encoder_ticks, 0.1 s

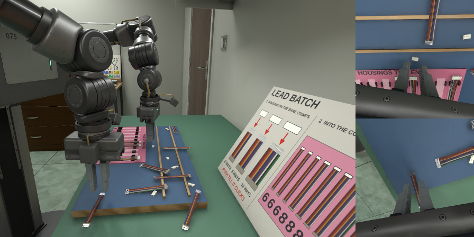R joints 108 31 -127 107 -60 7 -118, 508 -263 58, 0 0 -100, 98 18 0, 15. L joints 103 2 -119 87 -62 14 0, 533 45 58, 0 0 -100, 7 -100 0, 20. Torso joints 644. Camera 750 -638 339, -16 95 -28, 98 18 2
3280,2405,601,3264,1369,2132,703,15,3218,2069,697,3043,1342,2208,2044,20,644

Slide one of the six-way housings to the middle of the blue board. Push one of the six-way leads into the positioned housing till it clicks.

3266,2407,600,3264,1379,2116,697,15,3206,2067,691,3033,1347,2202,2038,20,643
